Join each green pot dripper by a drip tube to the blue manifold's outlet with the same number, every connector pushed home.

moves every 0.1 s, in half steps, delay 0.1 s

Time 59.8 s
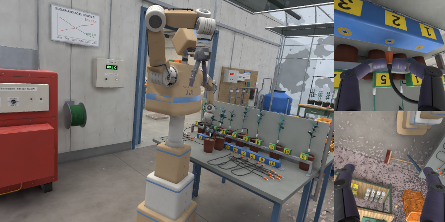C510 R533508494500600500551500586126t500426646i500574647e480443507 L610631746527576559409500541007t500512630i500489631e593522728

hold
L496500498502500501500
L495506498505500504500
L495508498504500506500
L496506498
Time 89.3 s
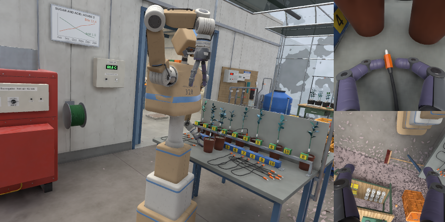C510 R533508494500600500551500586126t500426646i500574647e480443507 L596653706562558446435499424015t500517630i500485630e551561710

Lt500497500i500504500
Lt500496500i500504500
Lt500501500i500501500
Lt500493495i500513492
Lt500485489i500524481
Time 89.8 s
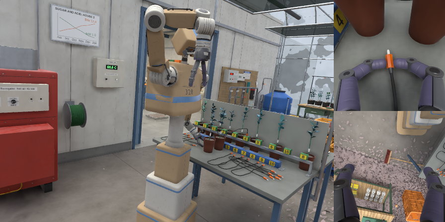C510 R533508494500600500551500586126t500426646i500574647e480443507 L596653706562558446435499424010t500515630i500488630e551561710

Lt500479484i500530473
L500494500t500482488i500527478
L500488500t500480486i500530474
L503476499t500483489i500527479
L504466495t500487491i500523483e499450552
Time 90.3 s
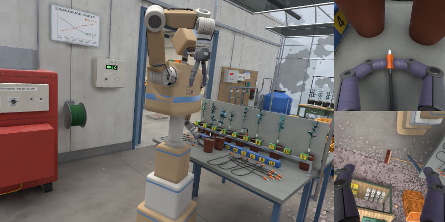C510 R533508494500600500551500586126t500426646i500574647e480443507 L596651706561558446435499424007t500513628i500489630e551560712

L502468495t500490494i500519487e501456542
L502482496t500492496i500515490e502478521
Le501496503
hold
hold
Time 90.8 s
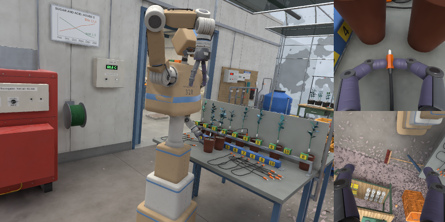C510 R533508494500600500551500586126t500426646i500574647e480443507 L597647705561558446435499424007t500513629i500489630e551552720

L497486507506512507500
L493478516515526515500
L491484525525540522500t500488494i500519488
L489494530532548525500t500486492i500522484
L491496535540550524500t500484490i500525481
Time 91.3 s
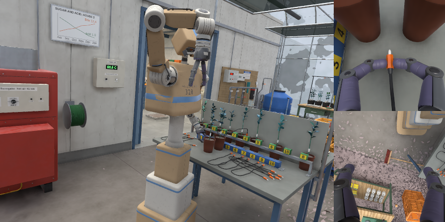C510 R533508494500600500551500586126t500426646i500574647e480443507 L595644709541572444420500440007t500513629i500489630e562541728

L494492537545550522500t500482488i500528477
L498486539548548519500t500480486i500531474
L502480540552546517500t500479484i500533470
L505478542555546514500
L510478542555544509500
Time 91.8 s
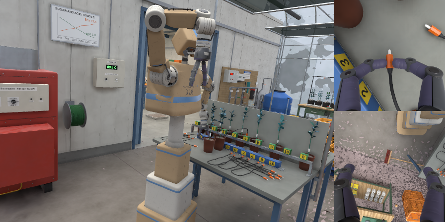C510 R533508494500600500551500586126t500426646i500574647e480443507 L594643721506596472402501481007t500513629i500489631e589521730

L516474542556544503500
L521470542558542498500
L522468543558540493500t500480485i500532471
L529466544558540489500
L537472545558536484500t500479484i500533469
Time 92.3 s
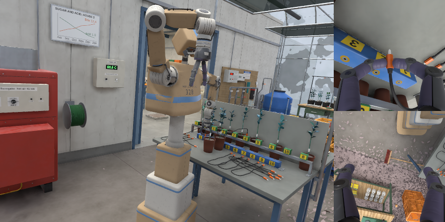C510 R533508494500600500551500586126t500426646i500574647e480443507 L599636734506597523402501521007t500513629i500489631e600511727

L543480546559532480500
L541494536551522479500
L534504526541512481500
L518506513523504488500
hold
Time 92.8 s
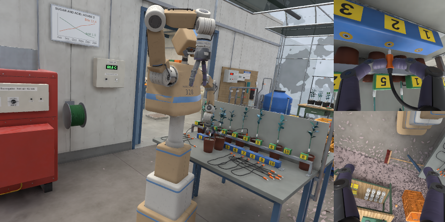C510 R533508494500600500551500586126t500426646i500574647e480443507 L610633746528576559409501542007t500513629i500489631e594522728

Lt500480485i500532471
Lt500483488i500528476
L498498499t500486492i500524482
Lt500490494i500519486
L497498501t500491495i500518487
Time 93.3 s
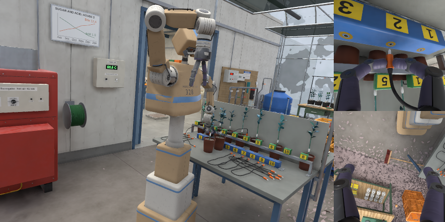C510 R533508494500600500551500586126t500426646i500574647e480443507 L610633746529574560409501542007t500513630i500489631e593524728

hold
L496496500502500501500
hold
hold
hold
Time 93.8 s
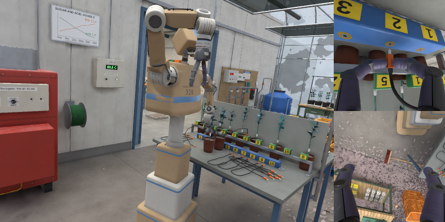C510 R533508494500600500551500586126t500426646i500574647e480443507 L610633746528574561409500542007t500513630i500489631e593524728

L497504501
L496510500
L496510498
L496506498
L496504498
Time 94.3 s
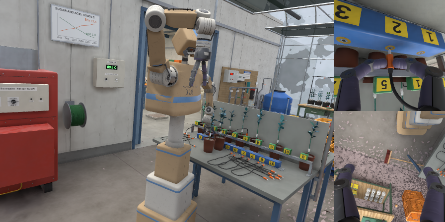C510 R533508494500600500551500586126t500426646i500574647e480443507 L610635746528574561409500542007t500513630i500489631e592526728

L496504498
L497504501
L498504499
L498502499t500489494i500520486
Lt500486492i500523483
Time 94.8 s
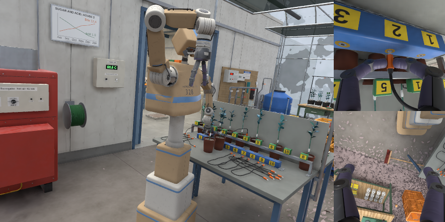C510 R533508494500600500551500586126t500426646i500574647e480443507 L610637746528574561409500542007t500513630i500489630e591528728

Lt500484490i500525480
Lt500482488i500528476
Lt500480486i500530473
L498502499t500478484i500532469
L497508501
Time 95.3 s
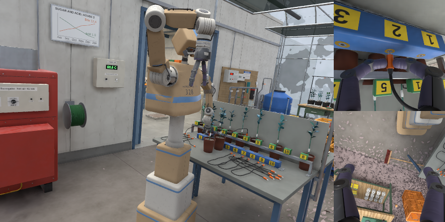C510 R533508494500600500551500586126t500426646i500574647e480443507 L610637746528574561409500542007t500513630i500489630e591528728

L497516501
L499522502
L497526501
L497526501
L498522504
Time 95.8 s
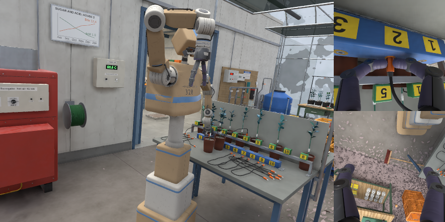C510 R533508493500600500551500586126t500426646i500574647e480443507 L610640746529574561409500542007t500513630i500489630e589531727

Lt500478483i500532473
hold
hold
hold
L499506502t500488493i500519489
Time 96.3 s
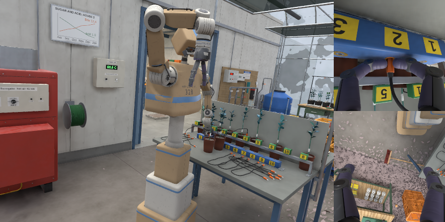C510 R533508493500600500551500586126t500426646i500574647e480443507 L610640746529573561409500542008t500513629i500489629e589532727

L498492499t500500501i500501500
L494484493t500502500i500499500
L490476483t500504499i500496499
L483470468t500508500i500491500
L477464463497502501500t500506500
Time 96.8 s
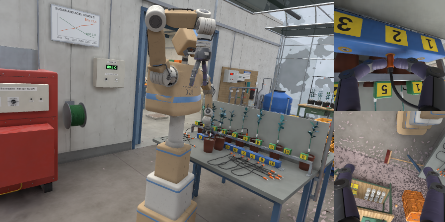C510 R533508494500600500551500586126t500426646i500574647e480443507 L609637743528574561409500542012t500516629i500488629e590529728

L466450478483508510500t500503500i500494501
L455438497463514519500
L453448521450512528500
L458464530442506531500
L460478497444486527500
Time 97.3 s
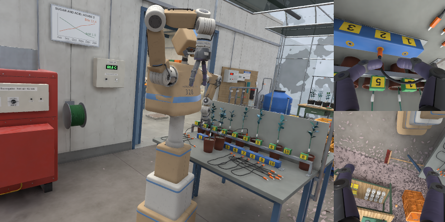C510 R533508494500600500551500586126t500426646i500574647e480443507 L598625741519592535413500549024t500521629i500480630e601508726

L456488461450466524500
L452504441452454518500
L454520436452450514500
L452532446447454511500
L452538455442460507500
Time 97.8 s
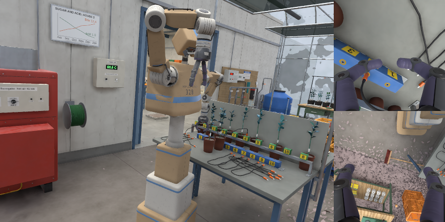C510 R533508494500600500551500586126t500426646i500574647e480443507 L587627728499600490401500515024t500521629i500480630e604503724

L449536453443460501500
L446532445444456497500
L442522443449452492500
L439512446453450488500
L445500460465456486500
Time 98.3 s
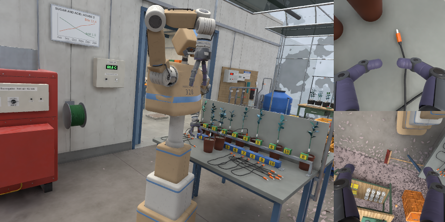C510 R533508494500600500551500586126t500426646i500574647e480443507 L573635713515582444403499474024t500521629i500480630e580525732

L456494471476464489500
L476494485487480494500
L494496495
hold
hold
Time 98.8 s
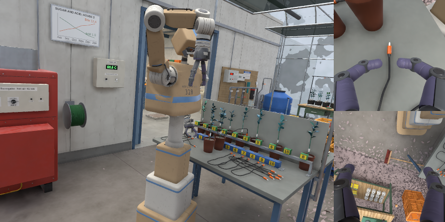C510 R533508494500600500551500586126t500426646i500574647e480443507 L566635708532571437411499454024t500521629i500480630e558535731

hold
hold
L504510486495502496500
L512524473490504493500
L517534466485506493500
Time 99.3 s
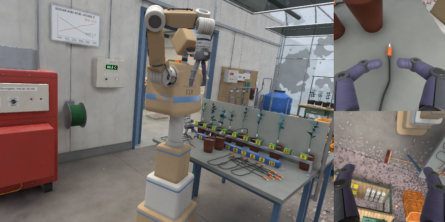C510 R533508494500600500551500586126t500426646i500574647e480443507 L567636706533569435411500455024t500521629i500480630e557537730

L518542464484508493500
L516542470485508493500
L512542473489506495500
L508538482
L504532491497502501500
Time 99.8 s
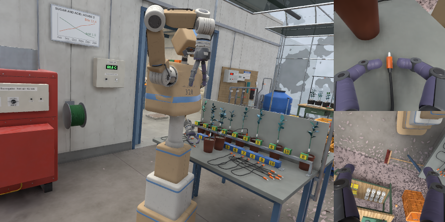C510 R533508494500600500551500586126t500426646i500574647e480443507 L571647697532558425408500461024t500521629i500480630e549555716

L501526498
L500518500
L498508499502500501500
hold
hold
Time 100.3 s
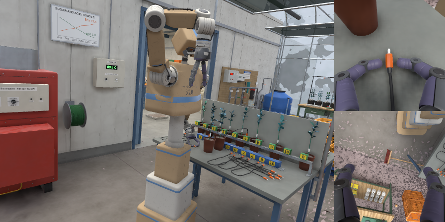C510 R533508494500600500551500586126t500426646i500574647e480443507 L571652696531557424408499461024t500521629i500480630e551563708

hold
L499500502
L500502500
Lt500500501
L500500500i500499501
hold
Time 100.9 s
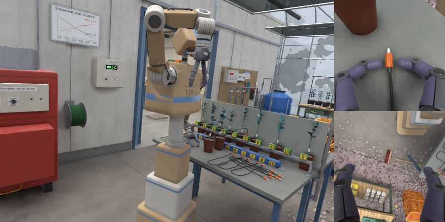C510 R533508494500600500551500586126t500426646i500574647e480443507 L571653697531557424408499461023t500520629i500480630e551563708

hold
Lt500495501i500504501
hold
Lt500496500i500505500
Lt500497500i500505500
Lt500497500i500505500
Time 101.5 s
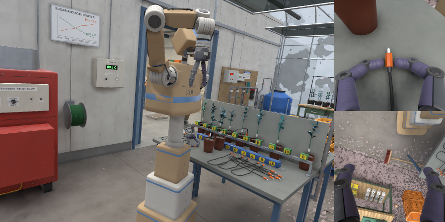C510 R533508494500600500551500586126t500426646i500574647e480443507 L571653697531558424408499461016t500516630i500484630e551563708

Li500505500
Lt500497500i500505500
Lt500499500i500500501
Lt500493496i500512493
Lt500485489i500524482
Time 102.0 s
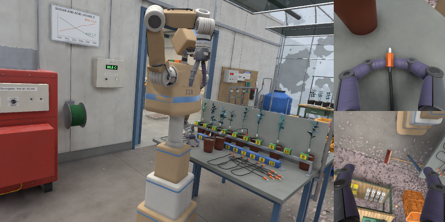C510 R533508494500600500551500586126t500426646i500574647e480443507 L571653697531558424408499461010t500514630i500488631e551563708

Lt500479484i500531472
Li500530474
L500496500t500478485i500531474
L501490498
L502478496t500480485i500531475e491482520
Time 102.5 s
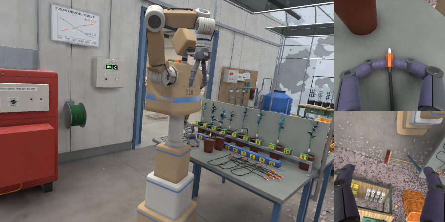C510 R533508494500600500551500586126t500426646i500574647e480443507 L571652697531558424408499461007t500512629i500489630e551563708

L503466493t500484488i500527479e497468536
L501468492t500487491i500523484
L500480496i500522485
Lt500488491
Lt500491494i500517489
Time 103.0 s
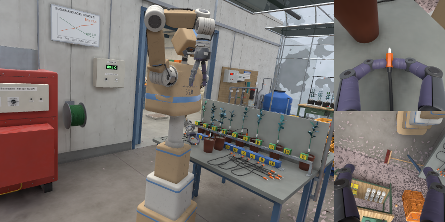C510 R533508494500600500551500586126t500426646i500574647e480443507 L572647695531558425408499461007t500512630i500489630e550556716

hold
L508486506502502501500
L523466521510508502500e556440560
L540448542519520506500e611402580
L557442563533530510500t500489493i500519488
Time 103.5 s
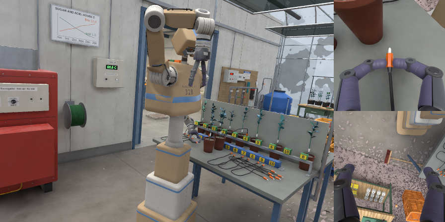C510 R533508494500600500551500586126t500426646i500574647e480443507 L575642698527562426406499465007t500513630i500489630e556550722

L568440572543538511500t500487491i500522485
L568438572551544509500t500485490i500525482
L560440562551548503500t500483487i500527478
L554442555551550499500t500481485i500530475
L549448546548550495500t500479484i500532472
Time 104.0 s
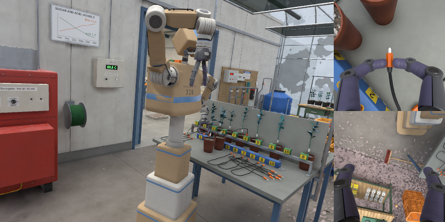C510 R533508494500600500551500586126t500426646i500574647e480443507 L592628718500589455400501503007t500513629i500489630e595515729

L553452543548552491500
L554460542546552486500t500480485i500531474
L555466538543552482500t500480484i500531473
L558468537541552477500t500483487i500528478
L561470534539550471500t500486490i500523483
